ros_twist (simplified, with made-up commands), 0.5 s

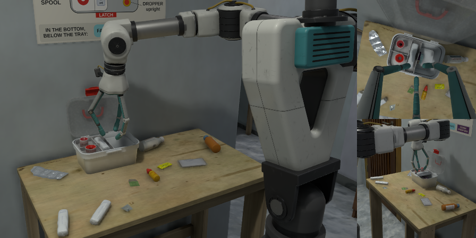R 590 153 120, 18 -1 -98, -30 -95 -5, 40, tips 0 -26 200, 23 13 199, -24 13 199. Base. Camera -397 578 558, 78 -53 -35, -55 -83 3

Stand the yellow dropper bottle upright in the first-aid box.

twist: {linear: {x: -0.119, y: -0.059, z: -0.045}, angular: {x: 0.16, y: 0.11, z: -1.09}}
gripper: {position: 0.040}
thumb: {thumb_x: 0.000, thumb_y: 0.000, thumb_z: 0.000}
index: {index_x: 0.000, index_y: 0.000, index_z: 0.000}
middle: {middle_x: 0.000, middle_y: 0.000, middle_z: 0.000}
cmd_vel: {linear: {x: 0.000, y: 0.000}, angular: {z: 0.000}}
